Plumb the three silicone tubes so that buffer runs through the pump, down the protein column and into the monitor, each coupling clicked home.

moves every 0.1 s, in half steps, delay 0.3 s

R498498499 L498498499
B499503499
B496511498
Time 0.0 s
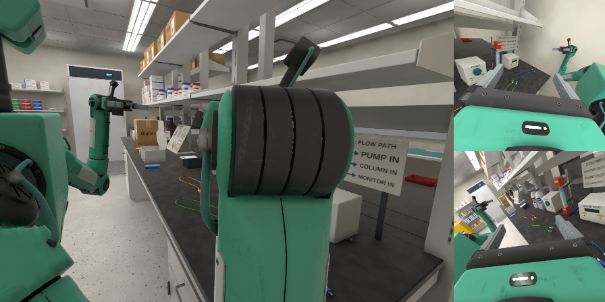C510 R506507340495507600595532502110e502594279 L410492464589507455455496411110e351580482

B492523495
L490500503 B489534493
R489496504 B486544491
B483552490
B481559488
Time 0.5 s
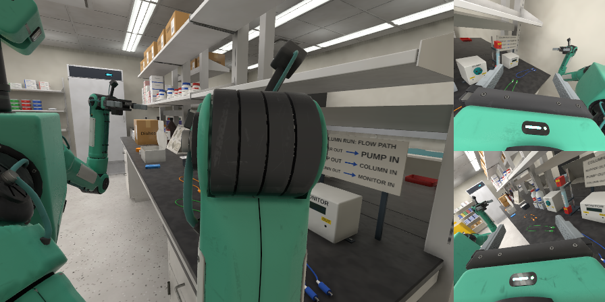C510 R502507342496507600595533501110e497594281 L407492467588507454454496411110e348580485

B480562487
B480564487
B480563488
B481560488
B482555489
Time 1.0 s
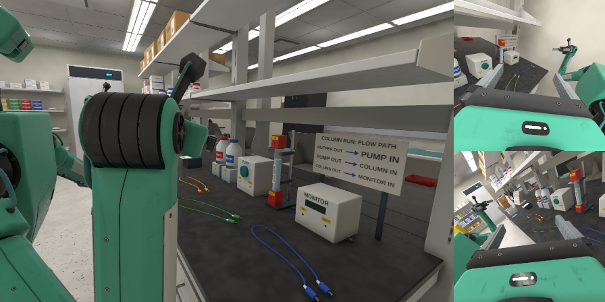C510 R480507356500507600595532498110e472594294 L390492484587507451451496413110e331580505

B484549490
B487540492
B491529494
B494517496
hold
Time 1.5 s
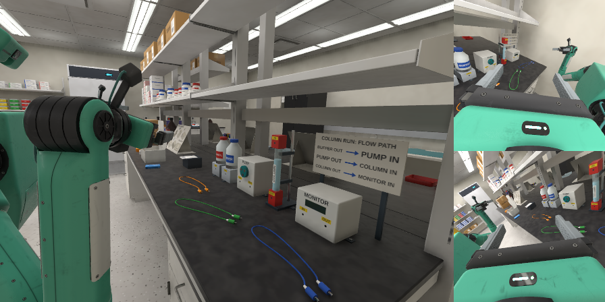C510 R453507374505507600594532493110e445594311 L369492506584507447447496415110e313580527

hold
hold
hold
hold
hold
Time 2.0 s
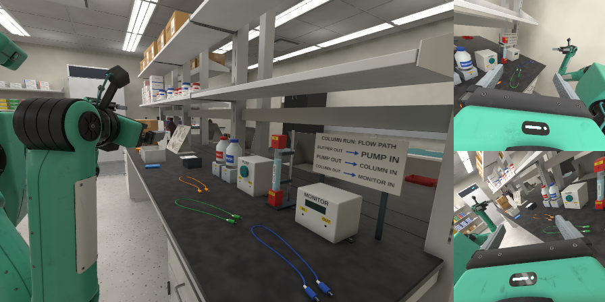C510 R449507376506507600594532492110e438595315 L367492509584507446446496416110e309580533

hold
hold
L513510498502502501496
L529526499502504504486
L552546499506506506500
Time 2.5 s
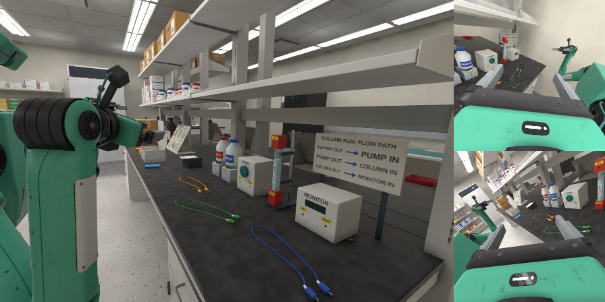C510 R449507376506507600594532492110e438594315 L366492510584507446446496416110e309580533

L570560501507508507490
L579570502508508510500
L582572501508508510489
L583574502511508509500
L583574502511508509490e530516486
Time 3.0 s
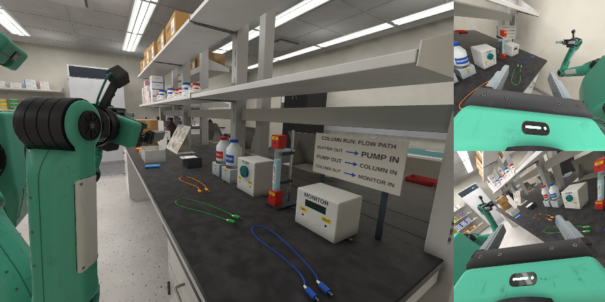C510 R449507376506507600594532492110e438594315 L379503510580513442442497419086e311584530

L583574502508510510500e534514486
L583572502508510510489e534510490
L582574504510508511500e533506492
L582574504511508509495
L583572502509508508500
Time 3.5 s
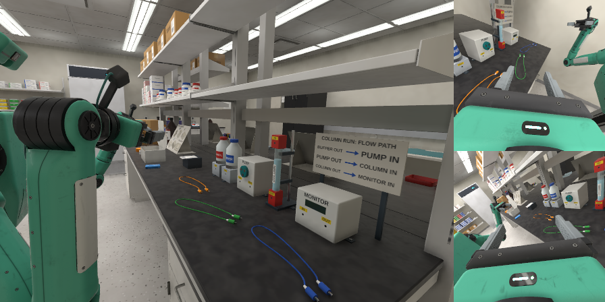C510 R449507376506507600594532492110e438594315 L402523511573524436435497424056e318589526

L585572503509508508500
L584572505511508509500
L583574507512508507500e553494490
L582572504512508507500e557494488
L584572505512508507500e560490490
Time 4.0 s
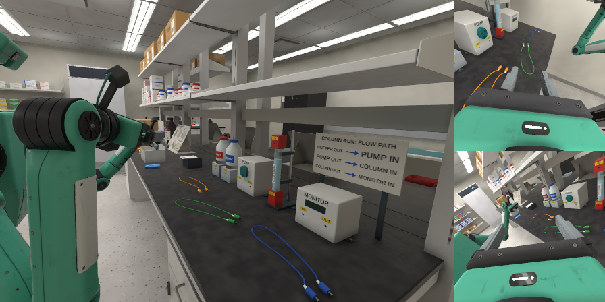C510 R449507376506507600594532492110e438594315 L424543512565536433429498430049e327590524

L584572505512508507500
L584572505512508507500
L583572507512508507500
L583572507512508507500
L581568506510508506500
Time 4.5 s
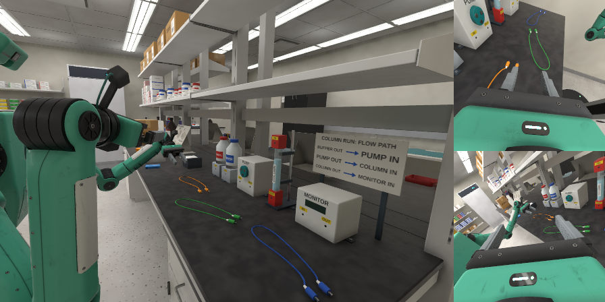C510 R449507376506507600594532492110e438594315 L447563513556547432423500436049e342588521

L574562506510506506500
L556548504509504505500
L537532504507504504500
L518514504
hold
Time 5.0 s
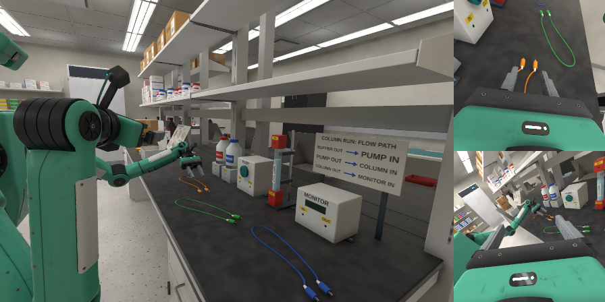C510 R449507376506507600594532492110e438594315 L468581514548556432418500442049e359581518

hold
hold
hold
hold
L496496500e506502494
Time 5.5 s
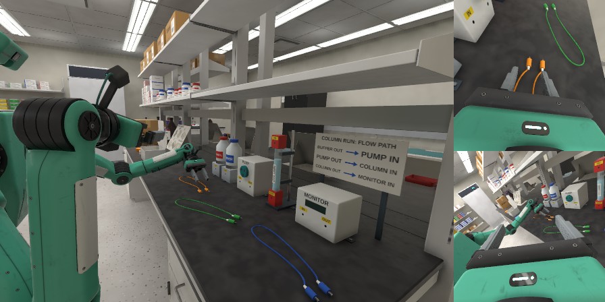C510 R449507376506507600594532492110e438594315 L472584515546558433417500444049e364577517

hold
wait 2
L505502489500500500495
L515510476500500500484
L523518463
L530524455
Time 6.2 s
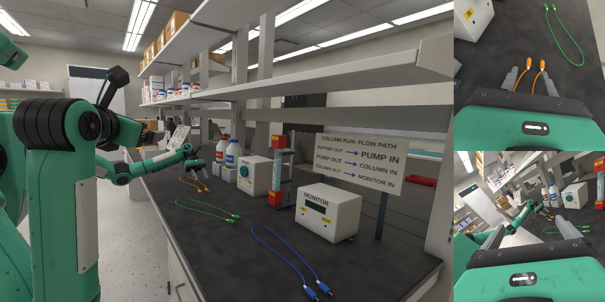C510 R449507376506507600594532492110e438594315 L472584515546558433418500443049e364578516

L523528463
L515528476
L505524489500498500500
L500516496501498498497
hold
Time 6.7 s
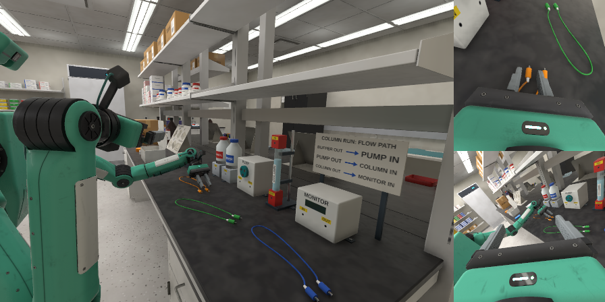C510 R449507376506507600594532492110e438594315 L478590506546558433417500444033e368580512

hold
L497500501
L497500501500500500470
hold
hold
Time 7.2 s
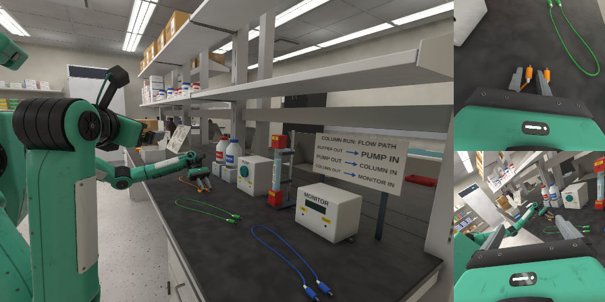C510 R449507376506507600594532492110e438594315 L479593505547558434418501443030e367581510

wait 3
L498482503499498502500
L499462509499494502500
L500444519500486500500e501490506
L503444525501478498500
L504458524499470497500
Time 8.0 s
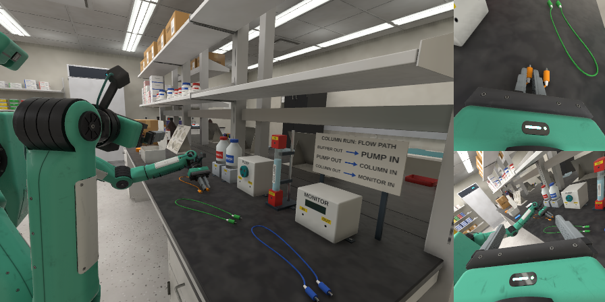C510 R449507376506507600594532492110e438594315 L479591505547558434419500442013e367581511

L505476522498464499500
L505488522500462500500
L504488524500462500500
L501490524500462500500
L503490525500460500500
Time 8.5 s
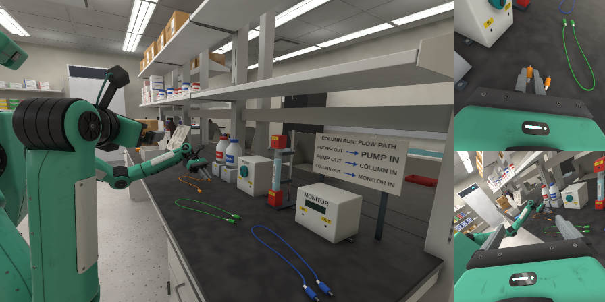C510 R449507376506507600594532492110e438594315 L481581511562558447436500424013e364582513

L503492525500460500500e488518493
L502494527501462498500e491520488
L502496527501462498500
L502496527500460500500
L500498526500460500500
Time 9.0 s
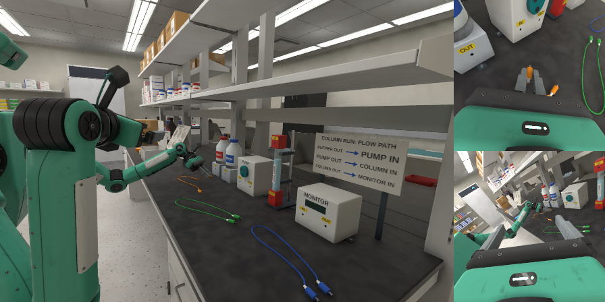C510 R449507376506507600594532492110e438594315 L482579518577558472466500406013e358587513

L499500528500462500500
L498502529500462500500
L498502529502462501500
L498504529502460501500
L499504528500460500500
